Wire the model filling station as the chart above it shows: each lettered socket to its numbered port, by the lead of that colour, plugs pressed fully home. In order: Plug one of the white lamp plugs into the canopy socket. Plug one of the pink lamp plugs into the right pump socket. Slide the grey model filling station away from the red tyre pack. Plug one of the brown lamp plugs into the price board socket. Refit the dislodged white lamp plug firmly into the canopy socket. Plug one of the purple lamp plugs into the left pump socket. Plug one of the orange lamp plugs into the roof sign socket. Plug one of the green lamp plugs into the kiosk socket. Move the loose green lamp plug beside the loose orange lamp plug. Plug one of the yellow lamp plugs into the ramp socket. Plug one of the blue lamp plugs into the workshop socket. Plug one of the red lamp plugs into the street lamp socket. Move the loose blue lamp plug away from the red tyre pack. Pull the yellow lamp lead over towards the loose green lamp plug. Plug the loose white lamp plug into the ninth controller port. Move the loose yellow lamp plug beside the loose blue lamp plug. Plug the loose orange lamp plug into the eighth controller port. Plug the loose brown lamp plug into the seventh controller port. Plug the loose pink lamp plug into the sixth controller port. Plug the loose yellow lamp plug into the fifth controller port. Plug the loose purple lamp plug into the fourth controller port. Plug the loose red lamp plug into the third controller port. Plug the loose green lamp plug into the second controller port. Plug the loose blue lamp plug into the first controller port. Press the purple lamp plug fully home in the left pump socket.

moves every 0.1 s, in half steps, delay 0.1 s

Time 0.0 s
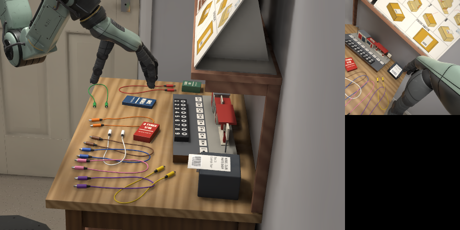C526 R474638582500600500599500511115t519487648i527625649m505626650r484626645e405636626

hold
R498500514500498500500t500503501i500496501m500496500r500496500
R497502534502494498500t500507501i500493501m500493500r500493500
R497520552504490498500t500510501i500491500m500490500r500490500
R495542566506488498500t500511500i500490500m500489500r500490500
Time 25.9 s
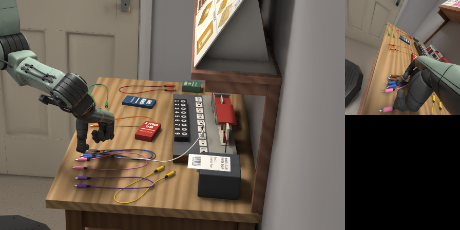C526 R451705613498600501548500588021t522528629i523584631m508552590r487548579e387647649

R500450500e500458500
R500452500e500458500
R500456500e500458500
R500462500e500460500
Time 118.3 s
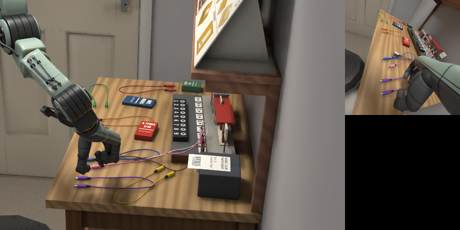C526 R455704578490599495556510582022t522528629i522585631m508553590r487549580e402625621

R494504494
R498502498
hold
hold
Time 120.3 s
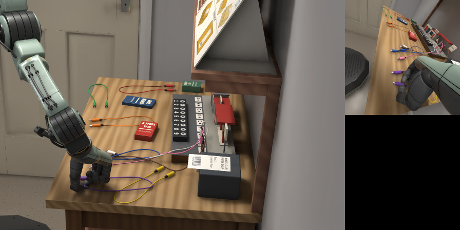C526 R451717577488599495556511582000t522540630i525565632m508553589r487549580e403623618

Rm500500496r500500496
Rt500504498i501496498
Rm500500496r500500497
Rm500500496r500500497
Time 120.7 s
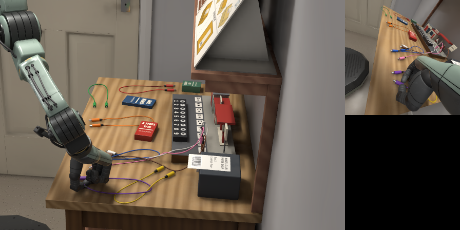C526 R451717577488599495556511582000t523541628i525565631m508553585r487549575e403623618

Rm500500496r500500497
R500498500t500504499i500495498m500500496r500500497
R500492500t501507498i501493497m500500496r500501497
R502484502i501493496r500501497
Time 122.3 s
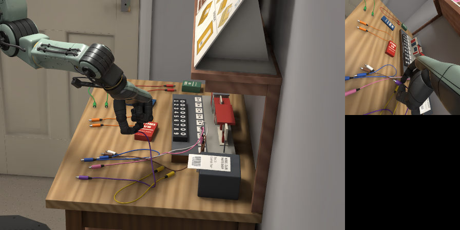C526 R488687610525594475556507582000t523542629i526565631m508554576r487551568e394638650

R588482582487494468500
R588488584487494468500
R588494584485496468500
R590500582485496468500
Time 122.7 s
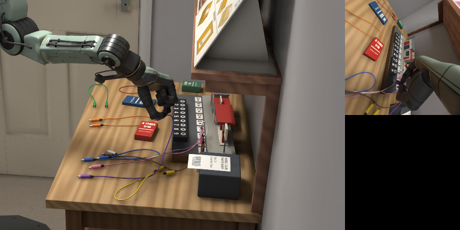C526 R508684628545583466555504584000t523542629i526565631m508554576r487551568e392639658

R590510582485494468500
R590522582485494468500
R583534574487494470500
R571542563490494474500
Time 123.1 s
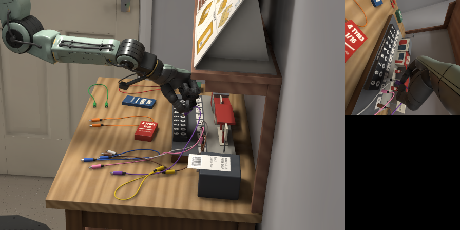C526 R526687644561569461552502585000t523542629i526565631m508554576r487551568e395639661

R555546547492496482500
R539542531496496488500
R522532520498498494500
R510518510
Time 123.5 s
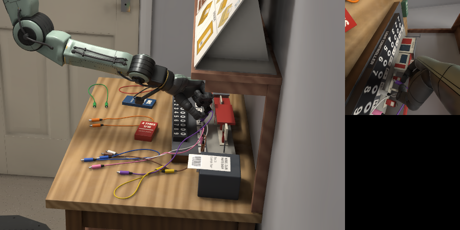C526 R537696653569559459551501586000t523542629i526565631m508554576r487551568e403637663

R504508504
hold
hold
hold
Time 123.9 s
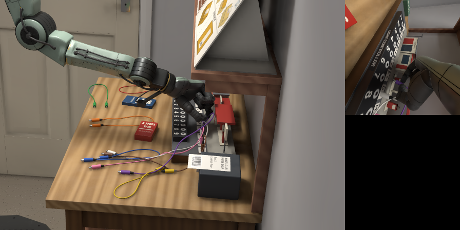C526 R538697653569559459551500586000t523542629i526565631m508554576r487551568e404636663

hold
hold
hold
hold
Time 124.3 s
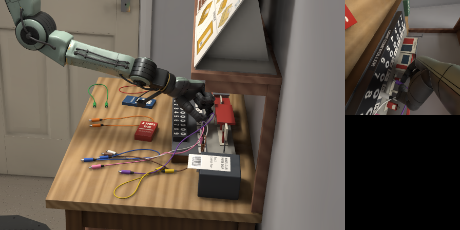C526 R538697653569559459551500586000t523542629i526565631m508554576r487551568e404636663

hold
hold
hold
hold
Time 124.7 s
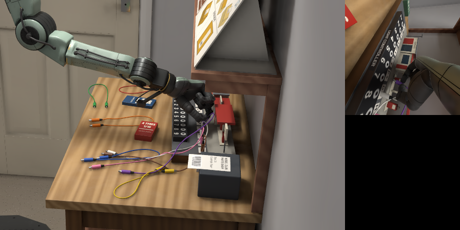C526 R538697653569559459551500586000t523542629i526565631m508554576r487551568e404636663

hold
hold
hold
hold
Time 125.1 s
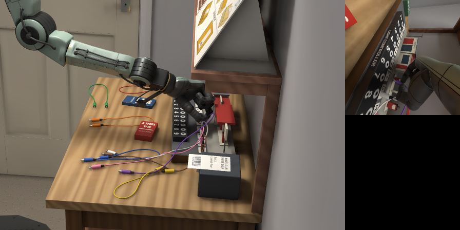C526 R538697653569559459551500586000t523542629i526565631m508554576r487551568e404636663

hold
hold
R500514502t501506498r500501500
R500528504
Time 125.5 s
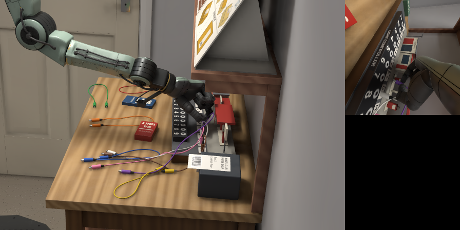C526 R538699653569559459551500586000t523542629i526565631m508554576r487551568e404636663

R500526504
R498516502
R496510500t501505498i501493496
hold
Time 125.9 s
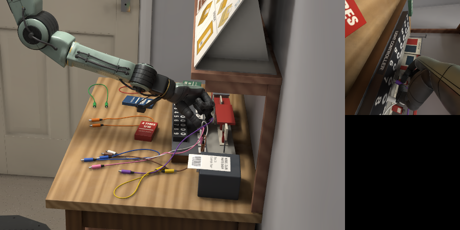C526 R538703654569559459551500586000t523542629i526565631m508554576r487552568e406636663

R496502502
Rt500505498
R498502502
hold
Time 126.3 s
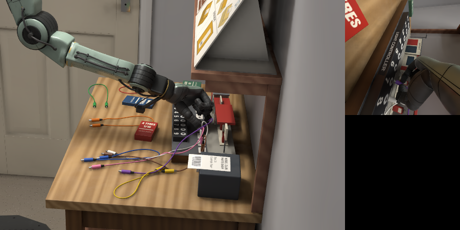C526 R537703654569559459551500586000t523542629i526565631m508554576r487552568e405636663

hold
hold
hold
R496500502
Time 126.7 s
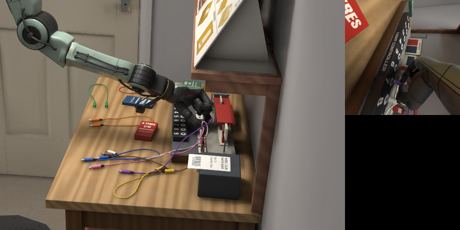C526 R537703654569559459551500586000t523542629i526565631m508554576r487552568e405636663

R494498502
R494498502
hold
hold
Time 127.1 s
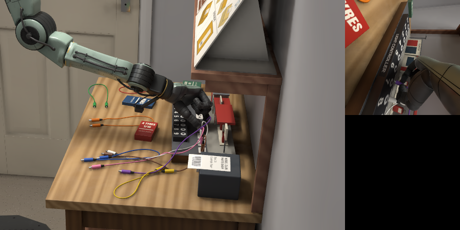C526 R536703654569559459551500586000t523542629i526564631m508554576r487552568e404636663

hold
hold
hold
R496498502
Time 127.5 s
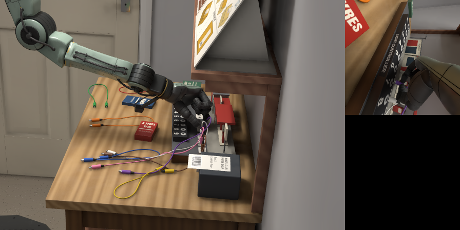C526 R536703654569559459551500586000t522542629i526564631m508554576r487552568e404636663

R492498504
R492498504
hold
hold
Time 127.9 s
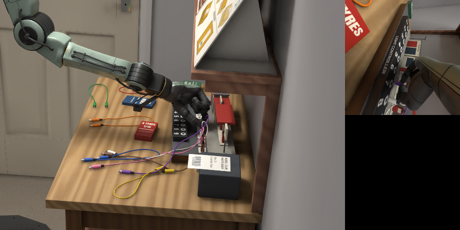C526 R535702655569559459551500586000t523541629i526564631m508554576r487552568e402637663

hold
hold
R492500502
R488500506
